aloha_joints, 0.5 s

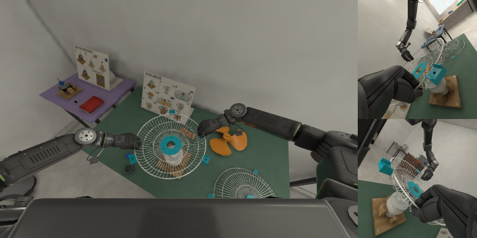R joints 55 54 -81 98 125 -53 -84, 409 -120 244, -7 31 -95, -19 93 31, 0, tips 13 38 103, 18 47 105, 5 46 105, -11 46 102, -23 48 92. L joints 5 75 -37 118 117 -38 -77, 343 205 244, 6 -30 -95, -18 93 -31, 0, tips 12 -39 103, 17 -48 105, 2 -48 104, -11 -49 102, -24 -47 92. Torso joints 869. Base. Head 0 54. Camera 126 1 789, 58 0 -81, 0 -100 0
[0.080, 1.304, -0.650, 2.063, 2.050, -0.670, -1.340, 0.00, 0.012, -0.039, 0.103, 0.017, -0.048, 0.105, 0.002, -0.048, 0.104, -0.011, -0.049, 0.102, -0.024, -0.047, 0.092, 0.951, 0.943, -1.409, 1.717, 2.177, -0.925, -1.469, 0.00, 0.013, 0.038, 0.103, 0.018, 0.047, 0.105, 0.005, 0.046, 0.105, -0.011, 0.046, 0.102, -0.023, 0.048, 0.092, 0.869, 0.000, 0.000, 0.000, 0.001, 0.949]

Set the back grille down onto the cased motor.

[0.370, 1.040, -0.698, 1.784, 1.995, -1.161, -1.495, 0.00, 0.016, -0.066, 0.086, 0.016, -0.027, 0.095, 0.003, -0.040, 0.100, -0.010, -0.044, 0.100, -0.023, -0.043, 0.091, 0.844, 1.236, -1.510, 2.160, 1.861, -0.417, -1.091, 0.00, 0.017, 0.067, 0.084, 0.016, 0.027, 0.095, 0.004, 0.036, 0.099, -0.009, 0.040, 0.099, -0.023, 0.045, 0.091, 0.869, 0.000, 0.000, 0.000, 0.004, 0.950]
